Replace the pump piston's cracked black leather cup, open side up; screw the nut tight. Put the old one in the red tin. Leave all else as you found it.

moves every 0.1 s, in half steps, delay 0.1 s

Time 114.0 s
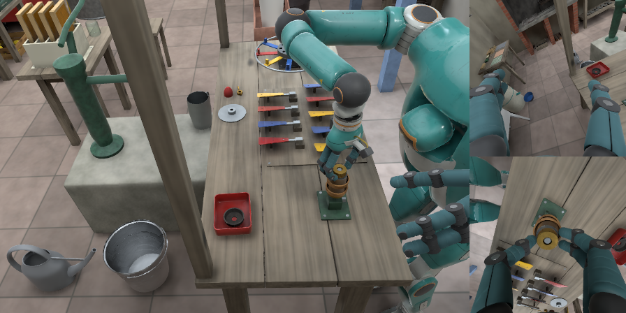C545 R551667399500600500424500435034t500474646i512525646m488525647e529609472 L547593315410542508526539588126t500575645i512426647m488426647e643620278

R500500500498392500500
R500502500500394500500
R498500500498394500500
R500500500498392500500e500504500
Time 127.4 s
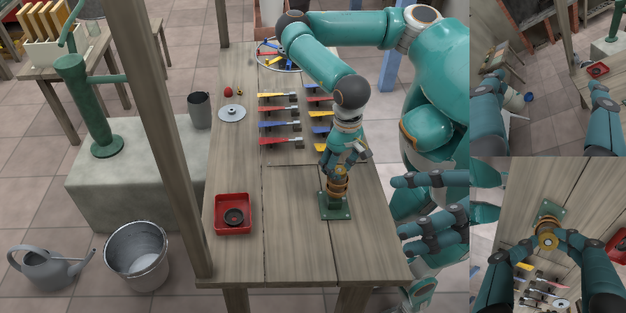C545 R551668399500600500410500457022t500479645i512516646m488520646e529609471 L547594315410542508526539588126t500575645i512426647m488426647e643620278

R498498502500516500500
R498498502500516500500
R500500500500500500500
hold
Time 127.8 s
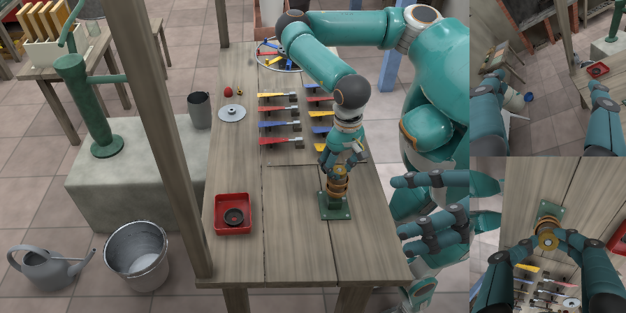C545 R551668399500600500406500466022t500479645i512516646m488521646e529609471 L547594315410542508526539588126t500575645i512426647m488426647e643620278

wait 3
Rt500526488i500484493m500476491
Rt500512496i500493498m500489497
Rt500499500i500501500m500500501
R500498502t500498500i500502500m500502500
Rt500497500i500503500m500503500
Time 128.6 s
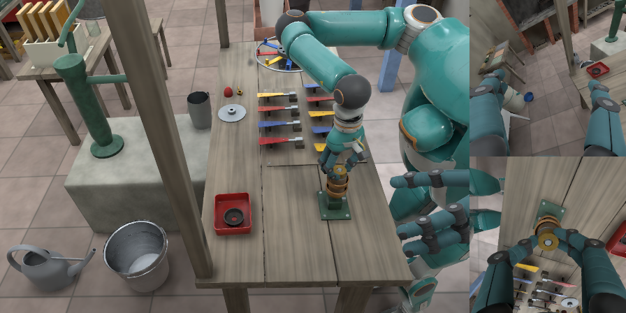C545 R551668399500600500407500463026t500477645i512518646m488522647e529609471 L547594315410542508526539588126t500575645i512426647m488426647e643620278

Rt500497500i500503500m500503500
R500500500t500491500i500512500m500509500
Rt500488500i500520500m500512500
Ri500515500
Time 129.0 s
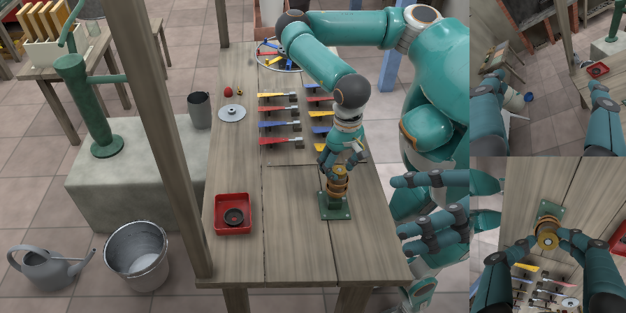C545 R551668399500600500407500463043t500469646i512528646m488530647e529609471 L547594316410542508526539588126t500575645i512426647m488426647e643620278

Rt500494500i500508500
hold
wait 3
R500498500
hold
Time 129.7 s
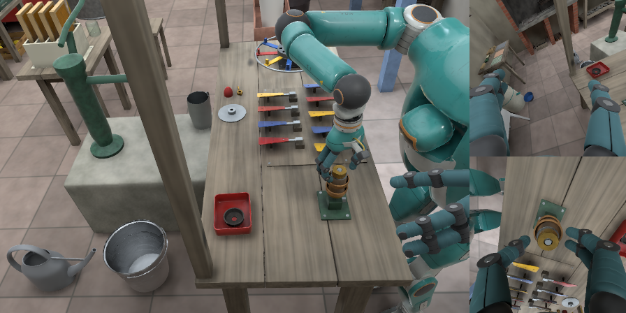C545 R551668399500600500407500463055t500463646i512536646m488536647e529609471 L547594315410542508526539588126t500575645i512426647m488426647e643620278

R500498500
R500482500
R500460500
R495448505498500502500
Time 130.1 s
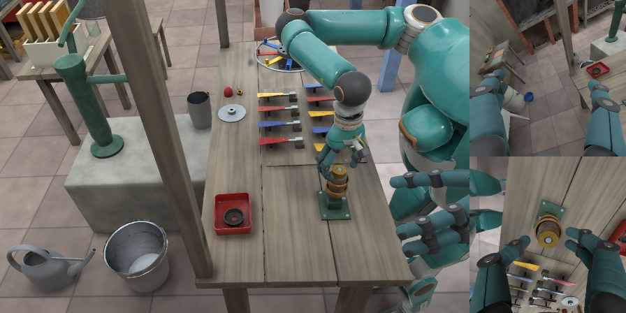C545 R551663399500600500407500463055t500463646i512536646m488536647e529607471 L547594315410542508526539588126t500575645i512426647m488426647e643620278

R491444511494500503500
R483444520485500506500
R476448531474500511500
R471452537468500514500
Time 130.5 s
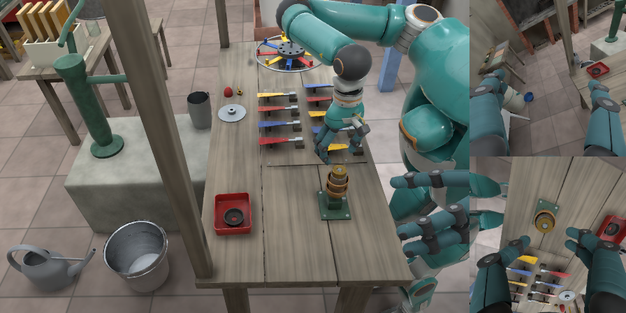C545 R547651403495599488407491464055t500463646i512536646m488536647e530602482 L547594315410542508526539588126t500575645i512426647m488426647e643620278

R469456538466500516500
R469458538468500516500
R471458537468500514500
R476466529474500511500
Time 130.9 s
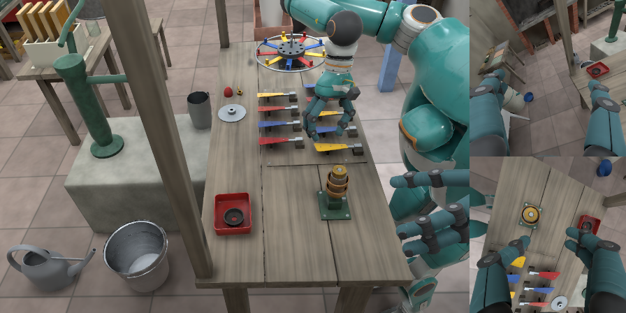C545 R541641411484592464409472468055t500463646i512536646m488536647e537601505 L547594315410542508526539588126t500575645i512426647m488426647e643621278

R483476520483500508500
R491488511491500505500
hold
hold
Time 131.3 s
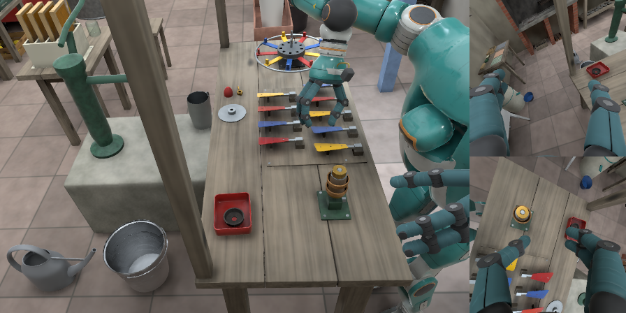C545 R538638414480588456411465471055t500463646i512536646m488536647e540602512 L547594315410542508526539588126t500575645i512426647m488426647e643620278

hold
hold
hold
hold
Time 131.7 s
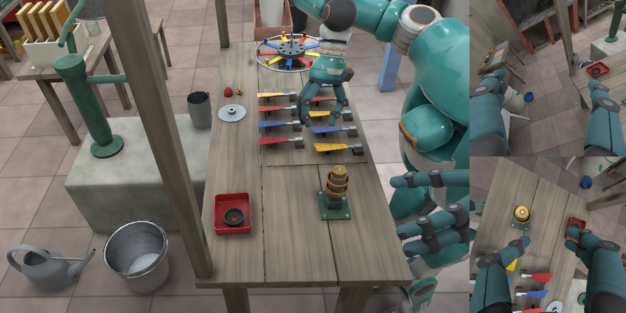C545 R538638414480588457411465471055t500463646i512536646m488536647e540602512 L547594316410542508526539588126t500575645i512426647m488426647e643620278

hold
hold
hold
hold
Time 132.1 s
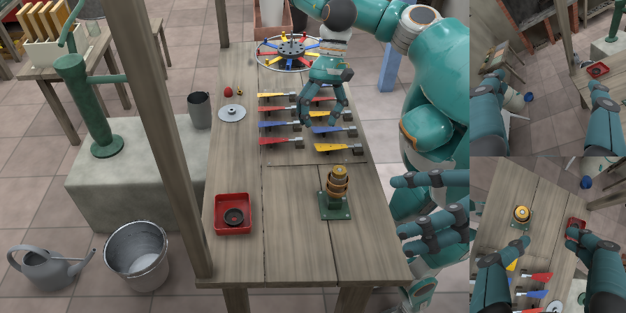C545 R538638414480588457411466471055t500463646i512536646m488536647e540602512 L547594315410542508526539588126t500575645i512426647m488426647e643620278

done
